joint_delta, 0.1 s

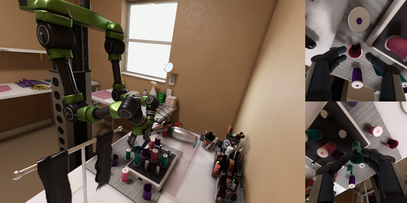R joints 2 12 103 -151 89 -45, 564 -183 143, -1 -2 -100, -64 -77 2, 24, tips 0 -21 145, 12 20 147, -12 19 146. L joints -15 7 97 32 -80 126, 516 46 70, -1 0 -100, 34 -94 0, 45, tips 0 32 146, 12 -31 147, -12 -31 147. Torso joints 616. Base. Camera 811 -703 593, -34 88 -32, 91 40 12

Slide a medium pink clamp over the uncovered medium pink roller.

R501487465502458476485t500508498i500493498m500494498 L500495479501525484489t500495500i500505500m500504500 B500500500
